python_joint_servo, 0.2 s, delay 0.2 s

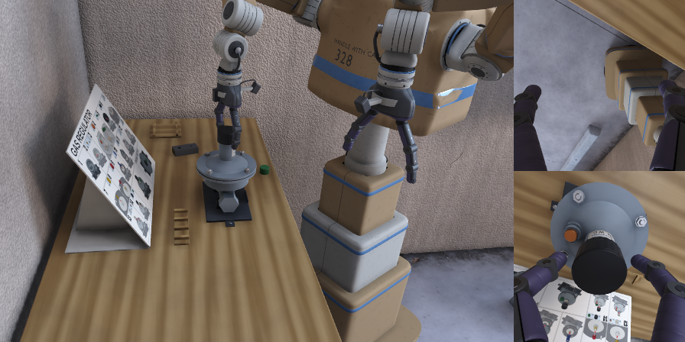R joints 114 8 -121 87 -64 24 91, 427 -140 199, 1 0 -100, 21 98 0, 71, tips 0 -44 146, 0 43 147. L joints 136 31 -127 100 -75 35 -120, 398 295 321, 0 0 -100, 0 -100 0, 126, tips 0 75 146, 0 -74 147. Torso joints 554. Base. Camera 1068 724 714, -57 -66 -49, -77 63 5
right.servo_j([1.986, 0.139, -2.108, 1.517, -1.114, 0.415, 1.582])
right.gripper.move(0.071)
right.move_thumb(0.000, -0.044, 0.146)
right.move_index(0.000, 0.043, 0.147)
left.servo_j([2.378, 0.549, -2.208, 1.738, -1.302, 0.619, -2.087])
left.gripper.move(0.126)
left.move_thumb(0.000, 0.075, 0.146)
left.move_index(0.000, -0.074, 0.147)
torso.move(0.554)
base.move(0.000, 0.000, 0.000)

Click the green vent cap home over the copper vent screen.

right.servo_j([2.039, 0.139, -2.196, 1.570, -1.012, 0.446, 0.983])
right.gripper.move(0.072)
right.move_thumb(0.000, -0.045, 0.146)
right.move_index(0.000, 0.044, 0.148)
